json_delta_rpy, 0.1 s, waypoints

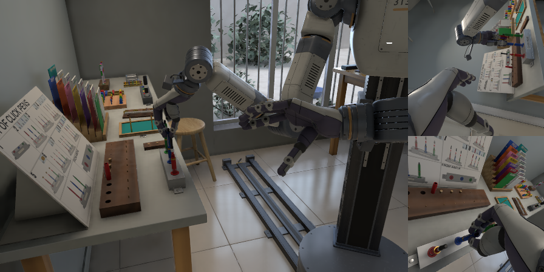R 385 -603 129, 1 1 -100, -19 -98 -1, 4, tips 15 36 123, 24 55 125, 6 55 125, -10 41 57, -22 41 52. L 563 -299 208, 48 -71 -52, 51 71 -49, 96, tips 15 12 123, 21 -106 124, 4 -106 125, -13 -107 122, -28 -104 102. Base. Camera 1085 -207 453, -85 -35 -39, -36 93 -4

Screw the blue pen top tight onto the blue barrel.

{"right": {"position": {"x": 0.3, "y": -0.5, "z": 0.5}, "rotation": {"roll": -0.3, "pitch": 0.4, "yaw": -39.7}, "grip": 0.00, "thumb": {"thumb_x": 0.9, "thumb_y": 8.4, "thumb_z": -2.9}, "index": {"index_x": -1.1, "index_y": -4.5, "index_z": -1.7}, "middle": {"middle_x": -0.3, "middle_y": -5.1, "middle_z": -2.2}, "ring": {"ring_x": -0.5, "ring_y": 2.3, "ring_z": -1.2}, "little": {"little_x": 0.2, "little_y": 0.5, "little_z": -0.3}}, "left": {"position": {"x": -0.1, "y": -0.5, "z": -0.1}, "rotation": {"roll": 0.2, "pitch": 0.5, "yaw": -0.2}}, "base": {"forward": 0.1, "left": 0.1, "turn_left": 0.0}}
